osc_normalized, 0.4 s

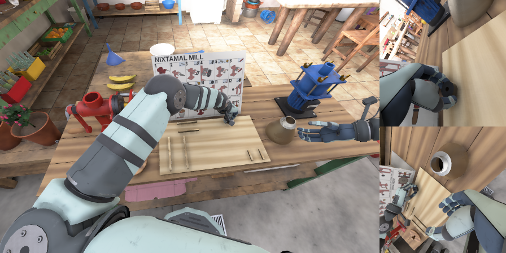R 495 -302 190, 0 100 0, 19 0 -98, 44, tips 12 11 105, 18 68 105, 3 68 105, -10 68 102. L 605 -62 26, 1 1 -100, -77 64 0, 24, tips 13 -20 104, 20 -58 105, 5 -56 105, -8 -34 52. Base. Camera 112 27 609, 57 12 -81, 23 -97 1

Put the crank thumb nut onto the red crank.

[0.000, 0.000, 0.000, 0.000, 0.000, 0.000, -0.10, 0.000, 0.000, 0.000, 0.000, 0.000, 0.000, 0.000, 0.000, 0.000, 0.000, 0.000, 0.000, -0.005, 0.003, 0.118, -0.006, 0.012, 0.014, 0.78, 0.000, 0.000, 0.000, 0.000, 0.000, 0.000, 0.000, 0.000, 0.000, 0.000, -0.007, -0.017, 0.000, 0.000, 0.000]
